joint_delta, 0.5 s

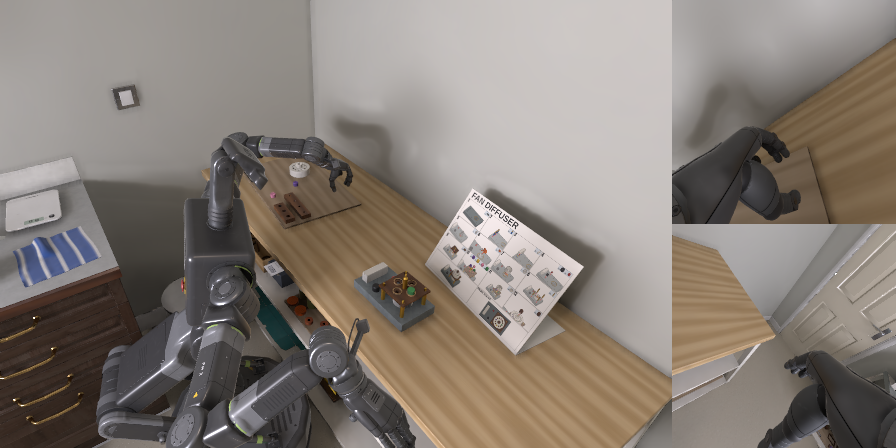R joints 119 112 -72 114 -109 97 -141, 299 -603 183, 0 0 -100, 70 -71 0, 96, tips 15 -12 123, 21 106 124, 4 106 125, -13 107 122, -28 104 102. L joints 119 75 -97 115 62 -80 64, 517 395 118, 5 4 -100, -91 -41 -6, 47, tips 15 -16 124, 23 -77 125, 7 -78 125, -10 -40 66, -21 -39 59. Torso joints 164. Base. Camera 90 -1040 1033, 22 78 -59, 96 -28 -1

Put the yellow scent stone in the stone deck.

Rt500500500 L455593524368473556410501t500500500m500499500r500500499l500500500 B500500500
